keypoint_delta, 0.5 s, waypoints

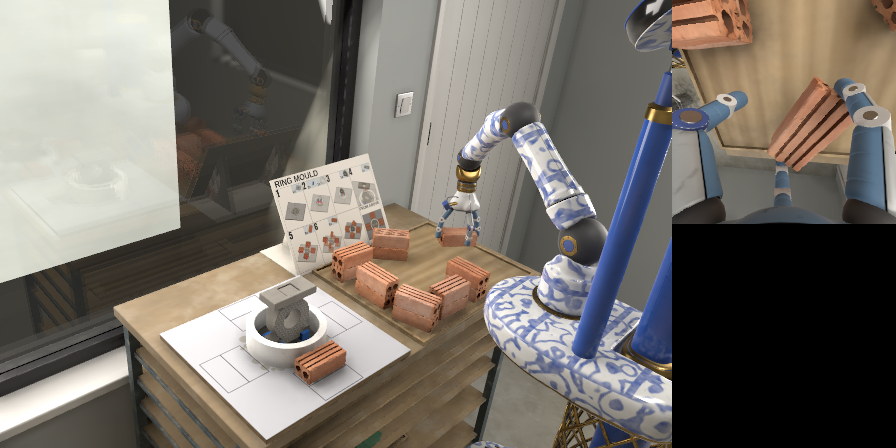R 463 878 1663, 3 98 -17, -15 18 97, 116, tips 0 -54 147, 64 32 149, -65 33 149. Base. Camera 984, 3 46 89, 100 -7 0

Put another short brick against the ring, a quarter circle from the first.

R419439416567504545469497474t500500500i480496503m521496503 B500500500
